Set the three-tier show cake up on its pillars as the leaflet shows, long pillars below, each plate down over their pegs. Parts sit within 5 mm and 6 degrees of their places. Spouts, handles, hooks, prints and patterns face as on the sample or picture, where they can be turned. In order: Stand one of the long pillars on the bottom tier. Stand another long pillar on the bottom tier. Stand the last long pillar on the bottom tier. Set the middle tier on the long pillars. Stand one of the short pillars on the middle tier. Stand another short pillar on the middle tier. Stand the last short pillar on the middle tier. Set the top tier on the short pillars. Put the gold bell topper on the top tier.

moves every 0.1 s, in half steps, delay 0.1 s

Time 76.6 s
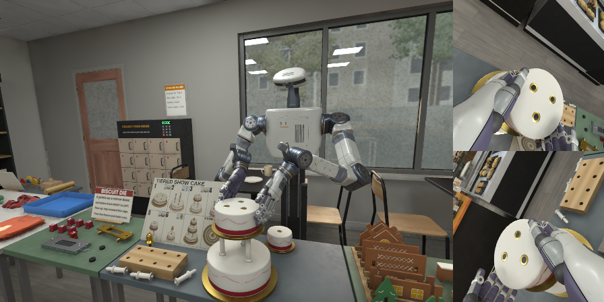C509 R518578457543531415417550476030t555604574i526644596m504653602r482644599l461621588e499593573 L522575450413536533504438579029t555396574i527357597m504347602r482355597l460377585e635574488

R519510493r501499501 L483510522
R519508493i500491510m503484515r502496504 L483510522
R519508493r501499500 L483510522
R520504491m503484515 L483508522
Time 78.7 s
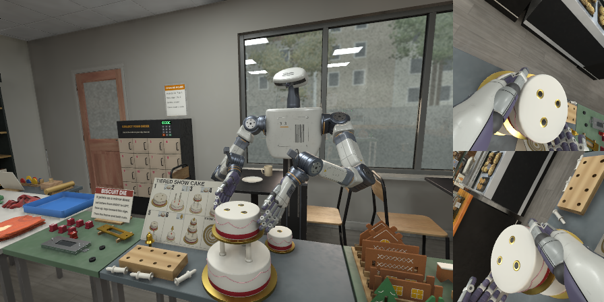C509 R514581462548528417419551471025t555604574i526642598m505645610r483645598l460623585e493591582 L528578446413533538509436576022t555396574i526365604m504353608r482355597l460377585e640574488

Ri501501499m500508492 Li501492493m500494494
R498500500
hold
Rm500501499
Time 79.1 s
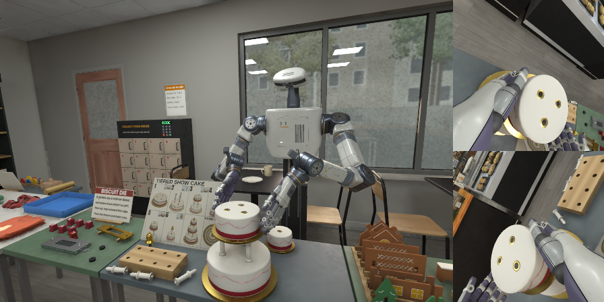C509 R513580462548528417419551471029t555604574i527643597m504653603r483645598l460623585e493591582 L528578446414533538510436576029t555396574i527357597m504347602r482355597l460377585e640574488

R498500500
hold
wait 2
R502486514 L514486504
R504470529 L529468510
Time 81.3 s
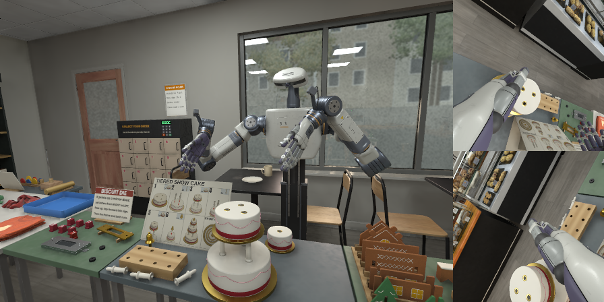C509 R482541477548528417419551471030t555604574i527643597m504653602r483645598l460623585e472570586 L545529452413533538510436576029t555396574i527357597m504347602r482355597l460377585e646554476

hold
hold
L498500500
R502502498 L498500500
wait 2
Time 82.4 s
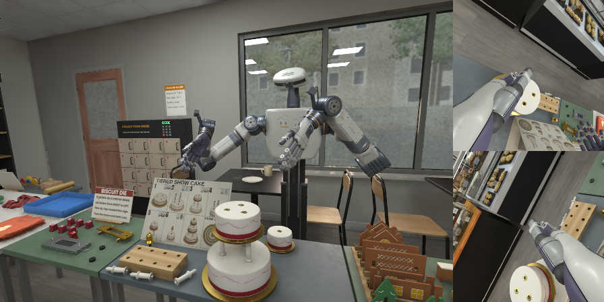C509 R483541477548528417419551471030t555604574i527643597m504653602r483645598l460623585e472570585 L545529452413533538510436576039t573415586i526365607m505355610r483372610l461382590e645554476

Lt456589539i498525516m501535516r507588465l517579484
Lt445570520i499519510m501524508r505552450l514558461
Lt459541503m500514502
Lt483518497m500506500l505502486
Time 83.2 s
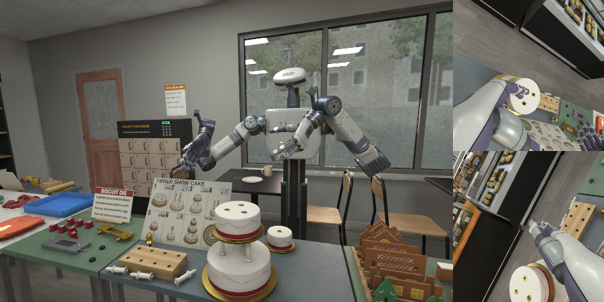C509 R482541478547528416419551472030t555604574i527643597m504653602r483645598l460623585e472570587 L543529452414532539510436576096t516512623i524394624m506394625r490460566l479461560e644554475

Lt499500500 B500489475
B500484467
B501480460
B502476452
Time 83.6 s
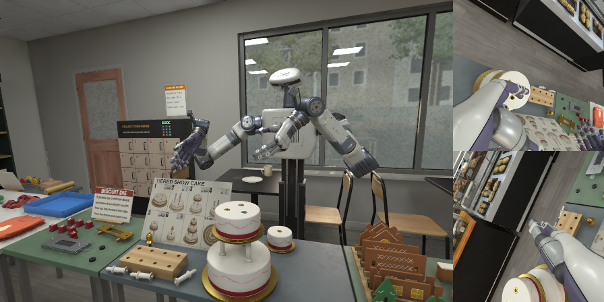C509 R466541491539528412417551479030t555604574i527643597m504653602r483645598l460623585e466570601 L525529460418532547517436575096t515512623i524394624m506394625r490460567l479461560e627554474

B503473445
R498500502 B504469439
L498500502 B506466434
B509463429
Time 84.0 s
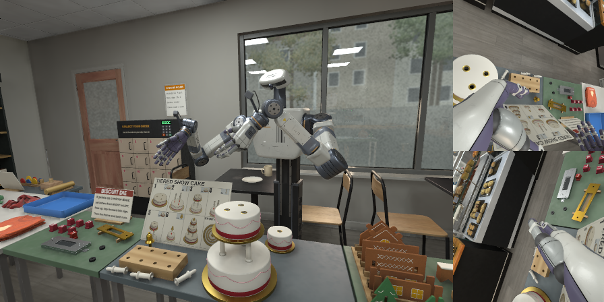C509 R437541520523528407414551494030t555604574i527643597m504653602r483645598l460623585e457570628 L490529479427532561530436570096t515512623i524394624m506394625r490460567l479461560e593554474

B511460424
B514459422
B517458420
B520458417
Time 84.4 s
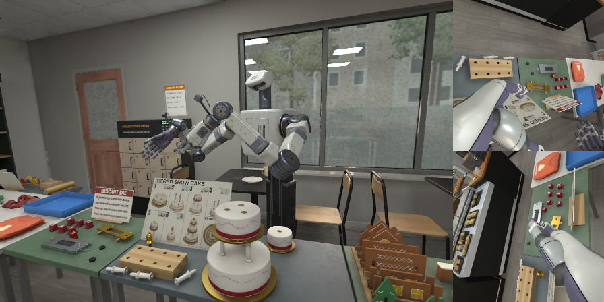C509 R406541562501528404415551514030t555604574i527643597m504653602r483645598l460623585e451570662 L448529510444532576546436561096t515512623i524394624m506394625r490460567l479461560e547554481

B523459416
L500500500 B526461416
B528463418
B528466420
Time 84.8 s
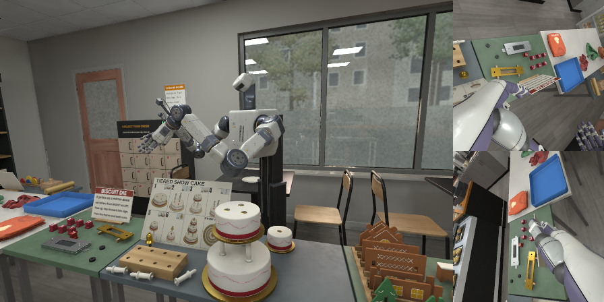C509 R382541609477528407422551535030t555604574i527643597m504653602r483645598l460623585e450570695 L409530548464533588560436548096t515512623i524394624m506394625r490460567l479461560e499554496

B529469422
B529473425
B529476429
B527480436
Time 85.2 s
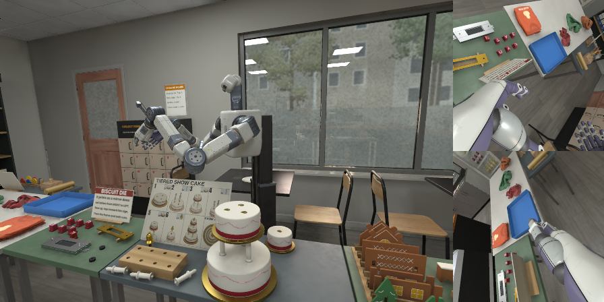C509 R370541652457528414431552551030t555604574i527643597m504653602r483645598l460623585e456570720 L383529586485533593569436534096t515512623i524394624m506394625r490460567l479461560e458554515

B525484441
B523487447
B520489454
B516492462
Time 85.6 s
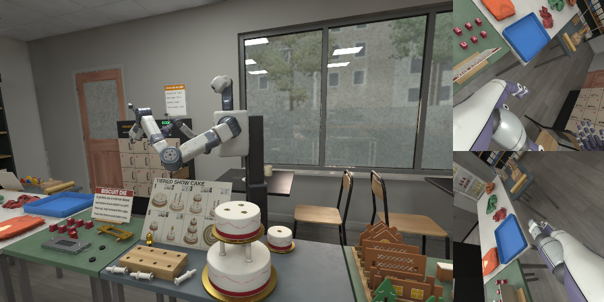C509 R367541681443528422441551562030t555604574i527643597m504653602r483645598l460623585e463570734 L369529614500533595573436522096t515512623i524394624m506394625r490460567l479461560e432554531

B513494470
B509496478
B506498486
hold
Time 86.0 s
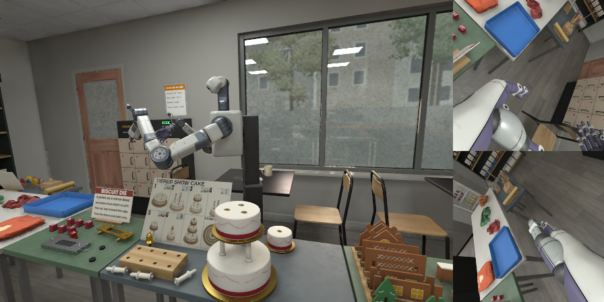C509 R367541693438528427445552566030t555604574i527643597m504653602r483645598l460623585e467570739 L365529626507533594575436517096t515512623i524394624m506394625r490460567l479461560e422554539

hold
hold
hold
hold
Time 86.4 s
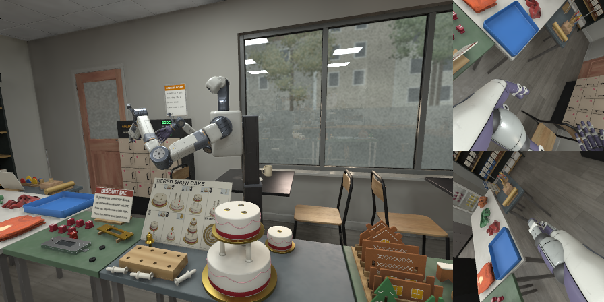C509 R368541693438528427445551566030t555604574i527643597m504653602r483645598l460623585e467570739 L365529626507532594575436517096t515512623i524394624m506394625r490460567l479461560e422554539

hold
L505506482498498500500t500483501i500511501m500512500
L510514459494494499500
L518522432490490499500t500486500i500513500m500512500
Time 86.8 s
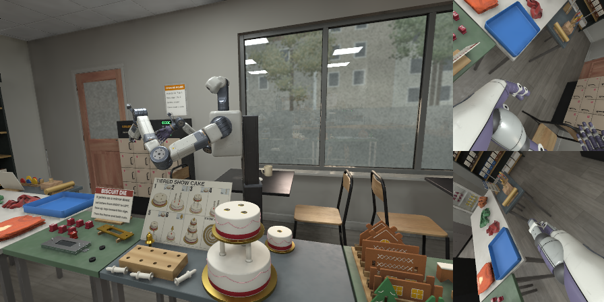C509 R367541693438528427445551566030t555604574i527643597m504653602r483645598l460623585e467570739 L366531622505534594574436519080t515499624i524404626m506403625r490460567l479461560e423555536

L521528414486488500500t500488500i500511500m500512500
L524532405484486500500t500485500i500512500m500512500
L525534401484486498500t500485500i500512500m500512500
L525536401484486498500t500488500i500512500m500512500
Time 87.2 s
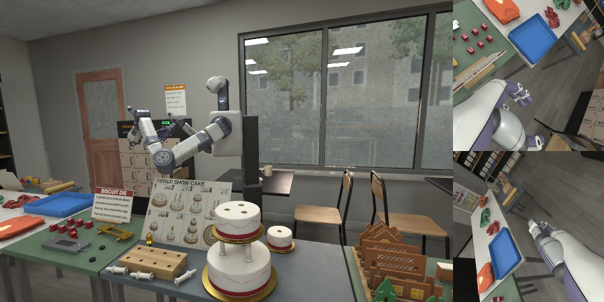C509 R368541693438528427445551566030t555604574i527643597m504653602r483645598l460623585e467570739 L370538602496544590571438534049t515483624i524419625m506418625r490460567l479461560e431558522

L525536403484486498500t500491500i500512500m500512500
L525540403484486498500t500499500i500510500m500511500
L524542405484488498500t500498500m500505500
L524546407486488498500t500501500i500501500m501500500
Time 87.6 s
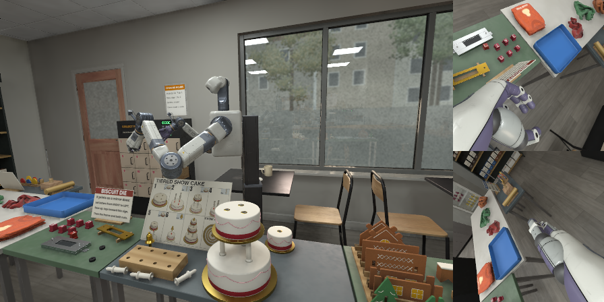C509 R368541693438528427445551566030t555604574i527643597m504653602r483645598l460623585e467570739 L375547581487554583566442548030t515476624i524432626m506431625r490460567l479461560e443559508

L522548406488488498500t500495499i500502499m500501499r500500499l500500499
L522550406488490498500t500498500i500501500m500502500l501500500
L524552408488490498500t500496499i500503499m500503499e583488444
L523554410488488498500t501492498i499505499m500505499r500500497l500499498
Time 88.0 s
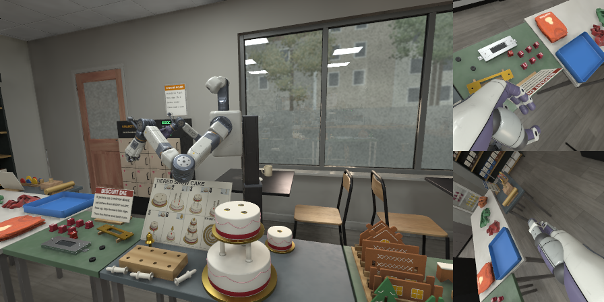C509 R368541693438528427445551566030t555604574i527643597m504653602r483645598l460623585e467570739 L379558561481561577561446558025t515473624i524433625m506432625r490460566l479461559e460559495

L522554408488488498500t500498500i500501500m500501500r500499500l499500500
L521554410488490500500t500495499i500501500m500502500r500499499l500500499
L521554410488490500500t499505501i500497501m500498501r500500502l501500501
L524554408486488498500l501500501
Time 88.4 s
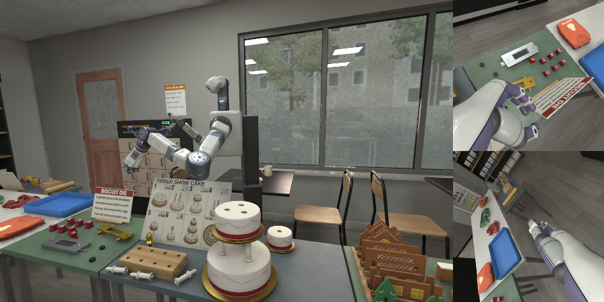C509 R368541693438528427445551566030t555604574i527643597m504653602r483645598l460623585e467570739 L383570541476568569556451567019t515469623i524435625m506434625r490460565l479461558e478553486

L524554407486488498500
L522554408488488498500t500502501
L521554410488490498500
L521554410488490498500e550474491
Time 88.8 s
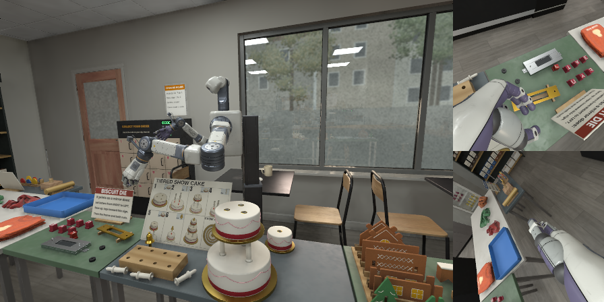C509 R368541693438528427445551566030t555604574i527643597m504653602r483645598l460623585e467570739 L388581521471574561550457575025t515474624i523433625m506433625r490460566l479461559e492541480

L524554408488488498500e546514503
L526558409488488498500e547534509
L528556409488488498500e543536512
L529554411488488500500e542534514
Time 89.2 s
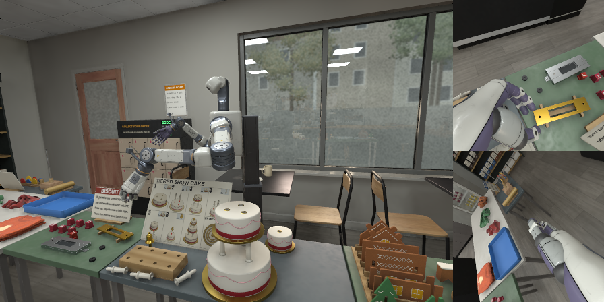C509 R368541693438528427445551566030t555604574i527643597m504653602r483645598l460623585e467570739 L393593501467579552543464582025t515473625i523433625m506433625r490460566l479461560e502546481

L533554412486488500500
L539556415486488498500
L541554415486488500500
L543554415484490500500
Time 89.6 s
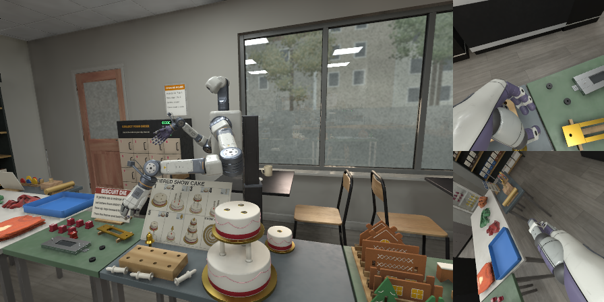C509 R368541693438528427445551566030t555604574i527643597m504653602r483645598l460623585e467570739 L400605482463584541536472589025t515473625i523433625m506433625r490460566l479461560e510553485

L545554418484490500500e534518515
L545554418486488500500e528516514
L545552418486488500500e524518514
L545552418486488500500e520518513
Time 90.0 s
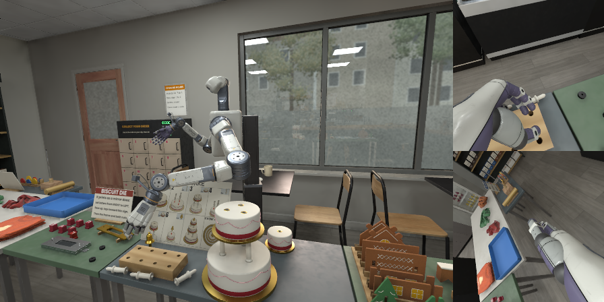C509 R368541693438528427445551566030t555604574i527643597m504653602r483645598l460623585e467570739 L409616463461587529529482594025t515473625i523433625m506433625r490460566l479461560e517557488

L544552420486490500500e514518512
L542550421486490500500e510518514
L539548427486490500500e504520513
L531536444488492500500e501516508
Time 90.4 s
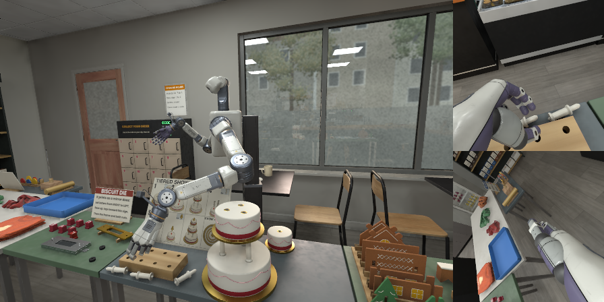C509 R368541693438528427445551566030t555604574i527643597m504653602r483645598l460623585e467570739 L418627446459590517522491597025t515473625i523433625m506433625r490460566l479461560e519560490

L519524464492494501500
L509512481
L503504494
hold
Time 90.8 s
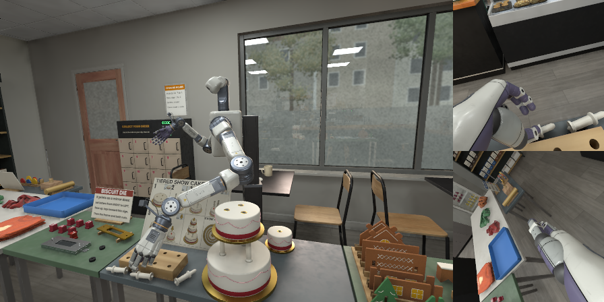C509 R368541693438528427445551566030t555604574i527643597m504653602r483645598l460623585e467570739 L421630441458590513520495598025t515473625i523433625m506433625r490460566l479461560e519562491

hold
hold
hold
L500498498
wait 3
L500516500
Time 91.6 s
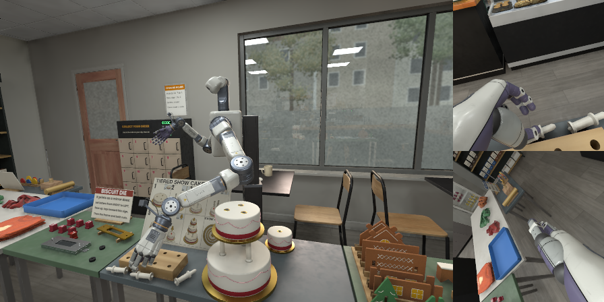C509 R368541693438528427445551566030t555604574i527643597m504653602r483645598l460623585e467570739 L421630440458590513519495598025t515473625i523433625m506433625r490460566l479461560e519562491

L500532502
L499538504
L499534506
L502520514
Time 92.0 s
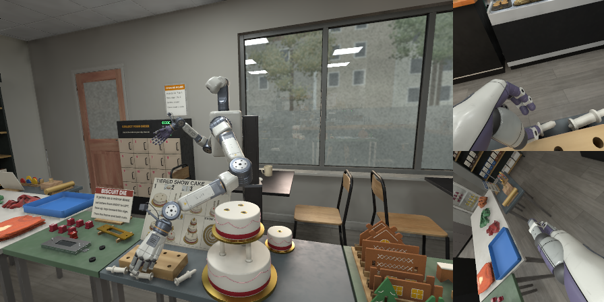C509 R368541693438528427445551566030t555604574i527643597m504653602r483645598l460623585e467570739 L421636441458590513520495598025t515473625i523433625m506433625r490460566l479461560e517566493

L507506519
L509502524
L507500523t499506501
L500492514
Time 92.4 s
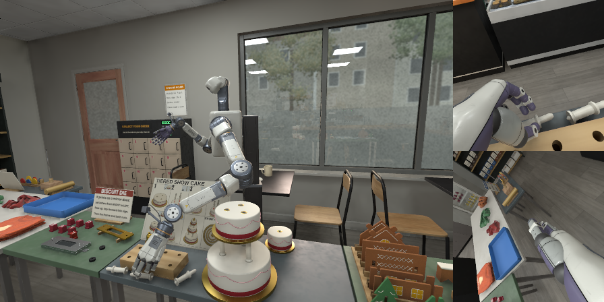C509 R368541693438528427445551566030t555604574i527643597m504653602r483645598l460623585e467570739 L422638445458590513519495598022t516470624i523433625m506433625r490460566l479461560e520568495

L489484504t498506501
L469480502502500500500t499505500e478488485
L451482505504500499500t500501500
L436488511507500497500t500498500
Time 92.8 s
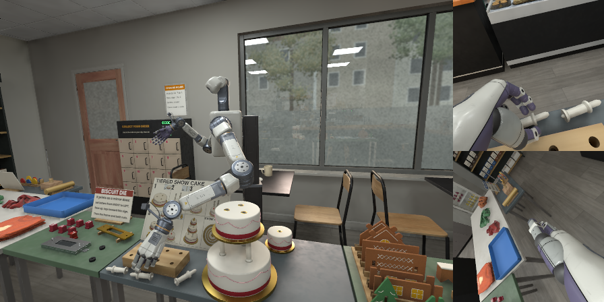C509 R368541693438528427445551566030t555604574i527643597m504653602r483645598l460623585e467570739 L418635446458590514519494598028t515476625i523433625m506433625r490460566l479461560e516566493

L429498516507500497500
L437502515506500499500
L454502513506500499500
L477500507
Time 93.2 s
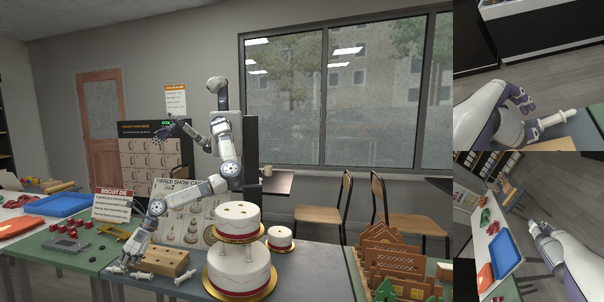C509 R367541693438528427445551566030t555604574i527643597m504653602r483645598l460623585e467570739 L404634449460590518519489598026t515474625i523433625m506433625r490460566l479461560e504569492

L492498503
hold
hold
L493516503
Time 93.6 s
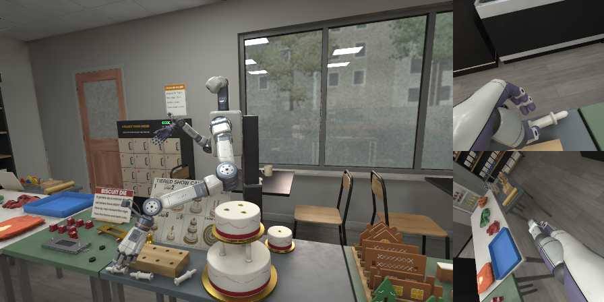C509 R368541693438528427445551566030t555604574i527643597m504653602r483645598l460623585e467570739 L403634450460590519519488597026t515474625i523433625m506433625r490460566l479461560e503569492

L487530504
L485534504
L485530504
L488526502
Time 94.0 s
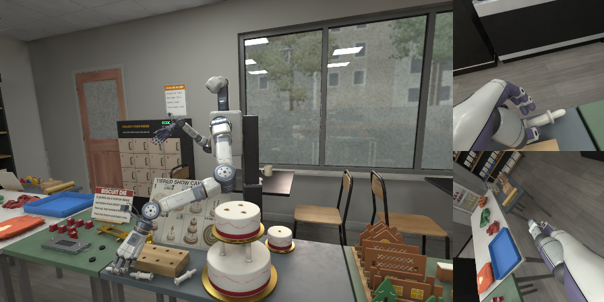C509 R367541693438528427445551566030t555604574i527643597m504653602r483645598l460623585e467570739 L400640451460590519519488597026t515474625i523433625m506433625r490460566l479461560e499573495

L490520502
L494512501
hold
hold
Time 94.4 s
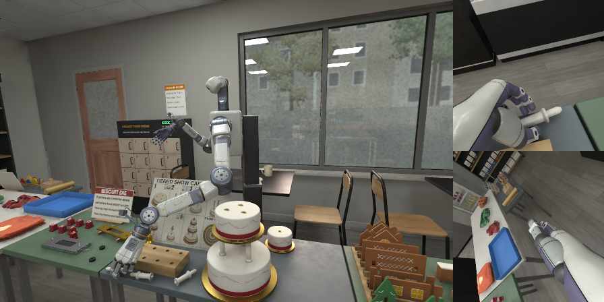C509 R368541693438528427445551566030t555604574i527643597m504653602r483645598l460623585e467570739 L398643451460590519519488597025t515474625i523433625m506433625r490460566l479461560e497575496

Lt500494500i500505500m500504500
hold
Lt500494500i500505500m500505500
Lt500494500i500505500m500505500
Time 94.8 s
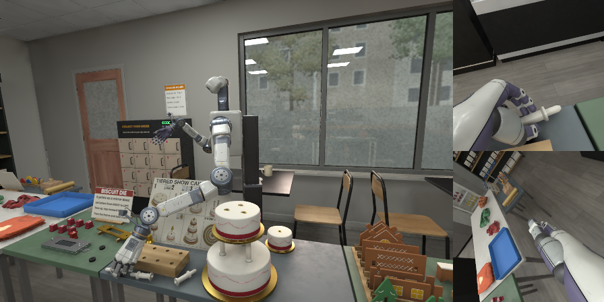C509 R368541693438528427445551566030t555604574i527643597m504653602r483645598l460623585e467570739 L398643451460590519519488597016t515468625i523438626m506437625r490460566l479461560e497575496

Lt500499500i500505500m500505500
Lt500496498i500502499m500501499
Lt501490496i500503498m500502498r500500498l500500499
Lt502483495i499504498m500504498r500500497l500500497
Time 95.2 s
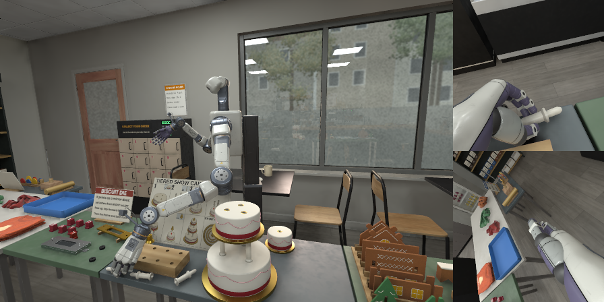C509 R368541693438528427445551566030t555604574i527643597m504653602r483645598l460623585e467570739 L398643451460590519519488597014t515467624i524439625m507438625r490460566l479461559e497575496

Lt502484495i499507498m499506497r500500497
Lt502486496m499507497r500500497l501499497
Lr500500497
Lr500500497l501499498
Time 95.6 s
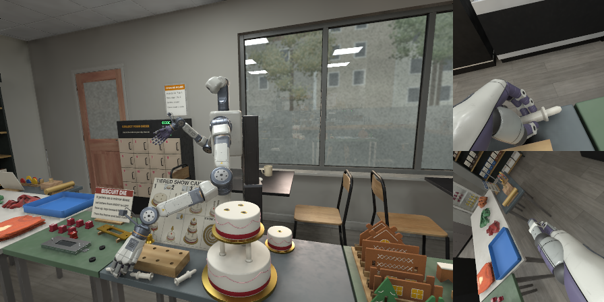C509 R368541693438528427445551566030t555604574i527643597m504653602r483645598l460623585e467570739 L398643451460590519519488597012t515466624i524439625m506438625r490460562l479460556e497575496

Lr500500497l500500498
L500496500
L502480500r500499497l500500498
L502460500e513476482
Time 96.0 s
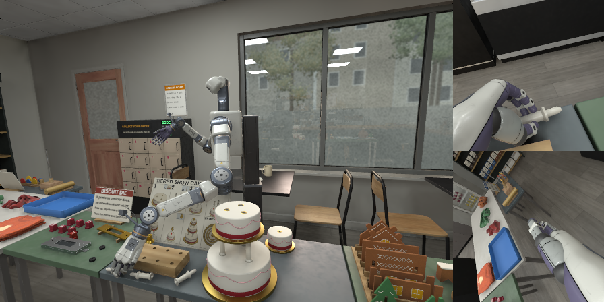C509 R367541693438528427445551566030t555604574i527643597m504653602r483645598l460623585e467570739 L398642451460590519519488597012t515466624i524439625m506438625r490460559l479460553e498574496

L506440499499502496500
L518426499495502491500r500499499l500499499
L541420496490506482500
L561418495488508472500
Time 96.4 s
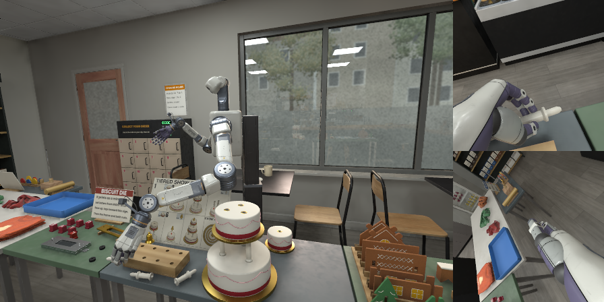C509 R367541693438528427445551566030t555604574i527643597m504653602r483645598l460623585e467570739 L403627451466593516520490597012t515466624i524439625m506438625r490459557l478459552e503564489

L571416496485510465500r499499499l500499499
L571418498485510463500
L573420497485510463500
L576422495485512465500
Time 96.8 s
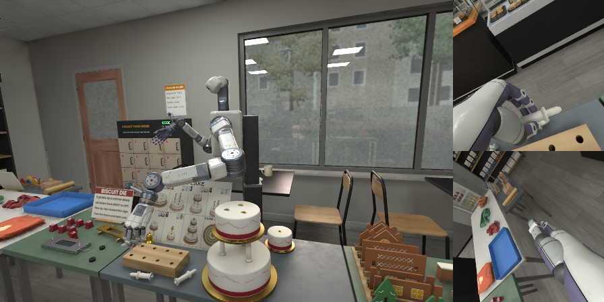C509 R368541693438528427445551566030t555604574i527643597m504653602r483645598l460623585e467570739 L419610449491599506525496597012t515466624i524439625m506438625r490458556l478458551e512550484

L581426496485510465500
L586430495483510465500
L588432493483510465500
L588436493485510465500e539518520
